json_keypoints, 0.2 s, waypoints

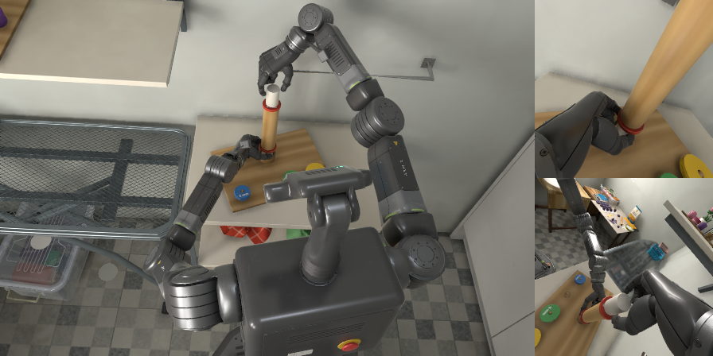R 604 -48 312, 0 0 -100, -16 99 0, 27, tips 15 18 124, 15 76 125, 7 44 74, -10 41 66, -22 39 60. L 601 -44 48, 6 -84 -55, -100 -8 0, 16, tips 15 -25 124, 15 -69 126, 7 -45 63, -10 -43 56, -22 -42 51. Base. Camera -281 202 1217, 55 -16 -82, -20 -98 6
{"right": {"points": [604.2, -48.3, 432.4, 607.8, -71.5, 312.4, 600.2, -25.4, 312.3], "thumb": [15.2, 18.0, 124.3], "index": [14.9, 75.6, 125.1], "middle": [6.6, 43.9, 74.0], "ring": [-9.6, 40.7, 66.1], "little": [-21.6, 38.7, 59.8]}, "left": {"points": [593.3, 56.4, 113.3, 583.0, -45.2, 47.8, 619.2, -42.4, 47.8], "thumb": [15.0, -25.4, 124.1], "index": [15.0, -68.8, 125.7], "middle": [6.8, -44.6, 62.8], "ring": [-10.1, -43.2, 55.8], "little": [-22.0, -42.0, 50.8]}, "base": [0.0, 0.0, 0.000]}

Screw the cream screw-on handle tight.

{"right": {"points": [603.9, -47.8, 432.5, 606.6, -59.6, 312.5, 600.5, -36.6, 312.5], "thumb": [15.2, 29.0, 124.3], "index": [14.9, 64.6, 125.1], "middle": [6.6, 43.9, 74.2], "little": [-21.4, 38.6, 59.8]}, "left": {"points": [593.6, 57.0, 113.5, 590.7, -44.1, 48.0, 611.9, -42.4, 48.0], "thumb": [19.7, -64.8, 106.1], "index": [22.7, -26.8, 104.7], "middle": [6.8, -44.6, 62.7], "ring": [-10.2, -43.4, 55.7], "little": [-21.7, -42.0, 50.7]}, "base": [-0.1, 0.0, 0.000]}
